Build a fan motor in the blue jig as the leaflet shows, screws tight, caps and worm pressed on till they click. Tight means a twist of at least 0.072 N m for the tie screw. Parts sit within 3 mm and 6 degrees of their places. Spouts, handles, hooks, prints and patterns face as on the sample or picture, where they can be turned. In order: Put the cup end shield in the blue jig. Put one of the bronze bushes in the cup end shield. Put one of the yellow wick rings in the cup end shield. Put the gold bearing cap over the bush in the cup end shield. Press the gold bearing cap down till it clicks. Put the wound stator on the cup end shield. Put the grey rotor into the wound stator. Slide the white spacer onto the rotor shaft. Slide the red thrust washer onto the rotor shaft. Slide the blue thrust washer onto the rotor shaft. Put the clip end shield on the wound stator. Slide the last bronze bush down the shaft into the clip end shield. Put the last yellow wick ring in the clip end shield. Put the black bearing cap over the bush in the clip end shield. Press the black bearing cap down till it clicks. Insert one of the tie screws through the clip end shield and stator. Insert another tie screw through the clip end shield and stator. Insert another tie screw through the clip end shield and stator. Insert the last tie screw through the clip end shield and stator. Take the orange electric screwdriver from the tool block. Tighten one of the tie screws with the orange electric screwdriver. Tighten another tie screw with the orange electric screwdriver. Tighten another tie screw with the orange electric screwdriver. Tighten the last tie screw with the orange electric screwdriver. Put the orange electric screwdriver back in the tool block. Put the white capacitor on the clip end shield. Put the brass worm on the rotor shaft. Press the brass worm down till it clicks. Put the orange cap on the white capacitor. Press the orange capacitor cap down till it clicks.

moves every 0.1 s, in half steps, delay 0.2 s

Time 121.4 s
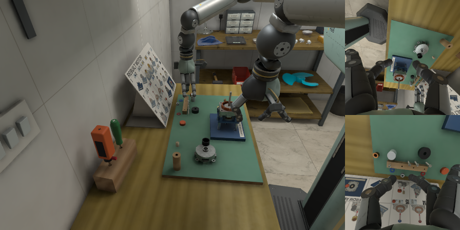C536 R508631483500600495500495400026t500477644i523601631m500521646r477603629e575532507 L553595373499599517400499498045t500532645i523403634m500470646r477402633e576510293

R478536501500514500500 L506498501i500496496
R494524502501506502500 Lr500496496
R501514502 Li500496497
R504506502
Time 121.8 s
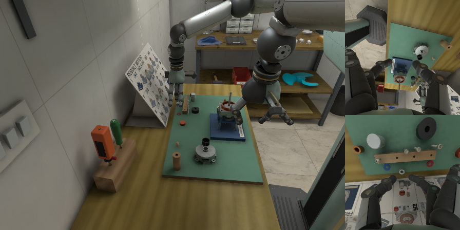C536 R502640483500600495487495401026t500477644i523601631m500521646r477603629e571540495 L553596372499599517400499499045t500532645i523401632m500470646r477402633e576510292

hold
Li500499499r500496496
hold
hold
hold
